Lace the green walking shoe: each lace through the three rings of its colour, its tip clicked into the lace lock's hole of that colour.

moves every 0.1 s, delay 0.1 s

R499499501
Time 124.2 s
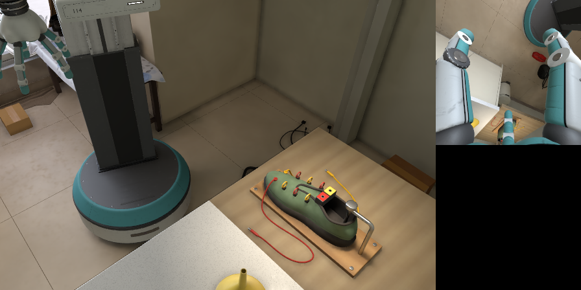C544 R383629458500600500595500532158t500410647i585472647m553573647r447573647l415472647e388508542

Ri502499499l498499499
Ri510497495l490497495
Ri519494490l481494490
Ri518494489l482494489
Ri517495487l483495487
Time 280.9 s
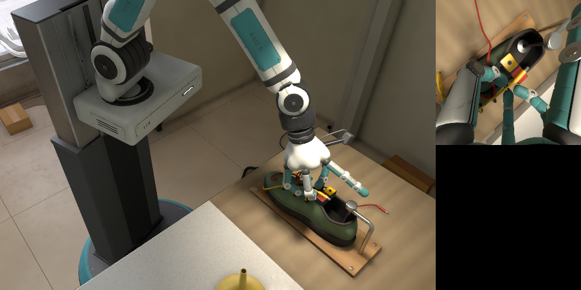C544 R554676396529591471423504436017t500484632i613463629m510513633r490513633l391465633e472546446

Rm497496500r503496500
Rt500505500m497496500r503496500
Rt500505500m497496500r503496500
Rt500505500m496495500r503496500
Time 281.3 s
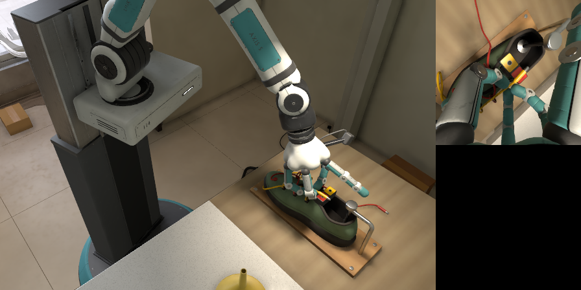C544 R554676396529591471423504436007t500489632i613463629m507509633r493509633l391465633e472546446

Rt500505500m495495501r504495501
Rt500505500m495494500r505495501
Rt500501498m494493498r506494499
Rt500504497m496496497r504496497
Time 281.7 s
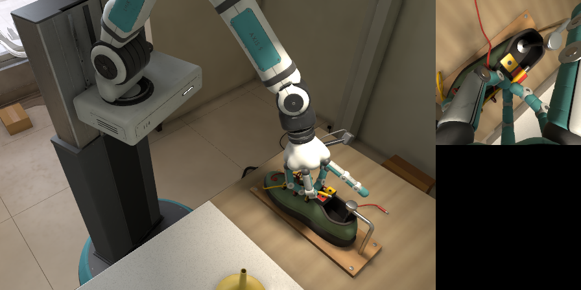C544 R554676396529591471423504436000t500492635i613463629m505506637r494506636l391465633e472546446

Rt500506495i496501503m495496496r505496496l498499498
Ri495502505l500499500
R498498500i494502505m495496496l501500501
R497497500i494502505
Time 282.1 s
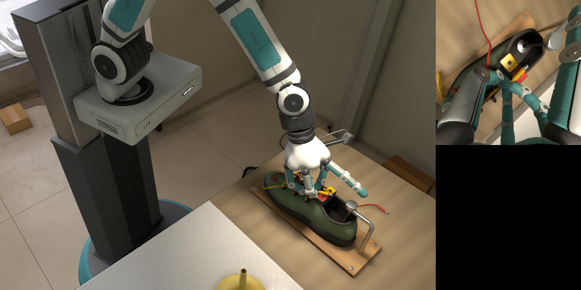C544 R554676396529591471423504436000t500491636i610464632m505505637r494505637l392465634e472546446

R497495502i497501503l501501501
R496493504500501500500i496501503
R495492508500502501500i498501501
R494493512501504502500i499500500
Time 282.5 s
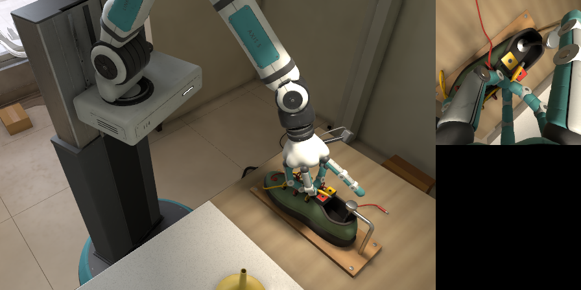C544 R553674396529591471423504436000t500491636i605466636m505505637r494505637l393465634e470545447

R494493516502506503500i498500501
R493492518502507504500
R494493517501506504500
R495495513501504503500
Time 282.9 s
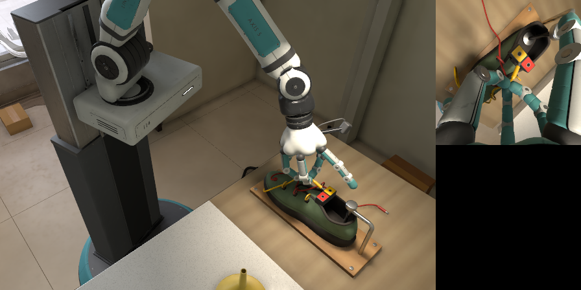C544 R551671403522593471418502443000t500491636i602467638m505505637r494505637l393466635e468543450

R496497507501503501500
R497498502
hold
R499499500
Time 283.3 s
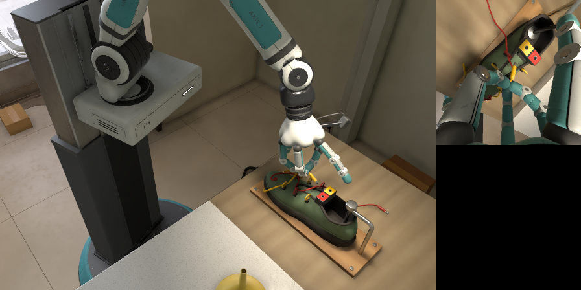C544 R549670407519594471415500447000t500491636i601467638m505505637r494505637l393466635e467543452

hold
hold
hold
hold
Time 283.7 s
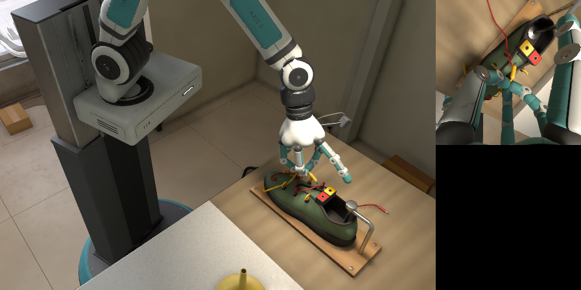C544 R550670407519594471415500447000t500491636i601467638m505505637r494505637l393466635e467543452

R497500504501502499500
R495501508502504498500
R493503515503507497500
R492504520505509495500
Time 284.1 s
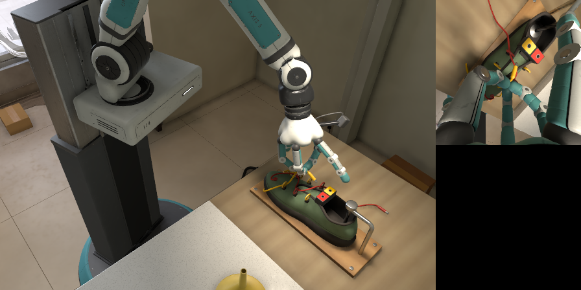C544 R549671409519594472414502449000t500491636i601467638m505505637r494505637l393466635e467543453

R493505521505510495500
R494506518505510495500
R497506512504508496500
R499504506503505497500
